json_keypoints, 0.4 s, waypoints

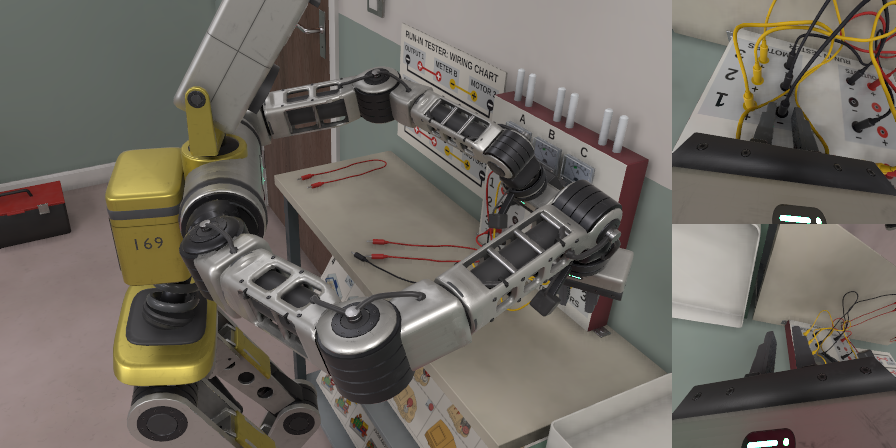R 522 -300 234, 29 37 -88, -79 61 0, 23. L 621 -14 166, 56 18 -81, -29 96 0, 23. Base. Camera 110 -972 798, 10 85 -52, 99 -13 -1
{"right": {"points": [486.9, -344.2, 340.1, 539.0, -313.1, 234.3, 504.6, -286.5, 234.1]}, "left": {"points": [553.1, -34.7, 263.4, 614.3, 6.8, 166.5, 626.9, -34.2, 166.4]}, "base": [0.0, 0.0, 0.000]}

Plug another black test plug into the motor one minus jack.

{"right": {"points": [487.5, -344.3, 339.9, 539.5, -313.2, 234.0, 505.1, -286.6, 233.9]}, "left": {"points": [535.7, -41.0, 270.1, 596.4, -0.3, 172.5, 608.9, -41.5, 172.6]}}
